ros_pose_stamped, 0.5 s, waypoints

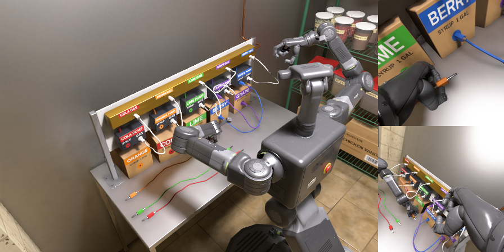R 337 -312 457, 21 43 -88, 78 47 41, 19, tips 16 23 106, 17 70 108, 6 44 74, -10 40 66, -22 39 59. L 524 -55 -5, -5 -23 -97, -98 21 0, 3, tips 17 -33 106, 18 -59 107, 6 -43 67, -10 -40 59, -21 -39 54. Base. Camera -347 760 1103, 61 -46 -64, -64 -77 -6
right_pose: {position: {x: 0.3367, y: -0.3122, z: 0.4574}, orientation: {x: -0.455, y: -0.856, z: -0.246, w: 0.010}}
right_gripper: {position: 0.0185}
right_thumb: {thumb_x: 0.0164, thumb_y: 0.0233, thumb_z: 0.1062}
right_index: {index_x: 0.0169, index_y: 0.0700, index_z: 0.1077}
right_middle: {middle_x: 0.0061, middle_y: 0.0435, middle_z: 0.0741}
right_ring: {ring_x: -0.0098, ring_y: 0.0401, ring_z: 0.0658}
right_little: {little_x: -0.0216, little_y: 0.0394, little_z: 0.0591}
left_pose: {position: {x: 0.5240, y: -0.0547, z: -0.0047}, orientation: {x: 0.623, y: -0.773, z: 0.076, w: 0.092}}
left_gripper: {position: 0.0031}
left_thumb: {thumb_x: 0.0174, thumb_y: -0.0330, thumb_z: 0.1059}
left_index: {index_x: 0.0183, index_y: -0.0589, index_z: 0.1071}
left_middle: {middle_x: 0.0060, middle_y: -0.0433, middle_z: 0.0670}
left_ring: {ring_x: -0.0096, ring_y: -0.0398, ring_z: 0.0594}
left_little: {little_x: -0.0211, little_y: -0.0392, little_z: 0.0537}
base: {forward: 0.0000, left: 0.0000, turn_left: 0.000}

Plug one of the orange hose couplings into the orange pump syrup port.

right_pose: {position: {x: 0.3376, y: -0.3125, z: 0.4571}, orientation: {x: -0.455, y: -0.856, z: -0.246, w: 0.010}}
right_gripper: {position: 0.0186}
right_thumb: {thumb_x: 0.0165, thumb_y: 0.0226, thumb_z: 0.1066}
right_index: {index_x: 0.0170, index_y: 0.0705, index_z: 0.1079}
right_middle: {middle_x: 0.0066, middle_y: 0.0433, middle_z: 0.0739}
right_ring: {ring_x: -0.0099, ring_y: 0.0398, ring_z: 0.0652}
right_little: {little_x: -0.0217, little_y: 0.0394, little_z: 0.0586}
left_pose: {position: {x: 0.4967, y: -0.0535, z: 0.0000}, orientation: {x: 0.623, y: -0.773, z: 0.076, w: 0.092}}
left_gripper: {position: 0.0000}
left_thumb: {thumb_x: 0.0185, thumb_y: -0.0421, thumb_z: 0.1009}
left_index: {index_x: 0.0203, index_y: -0.0486, index_z: 0.1021}
left_middle: {middle_x: 0.0061, middle_y: -0.0443, middle_z: 0.0635}
left_ring: {ring_x: -0.0101, ring_y: -0.0412, ring_z: 0.0566}
left_little: {little_x: -0.0210, little_y: -0.0402, little_z: 0.0520}
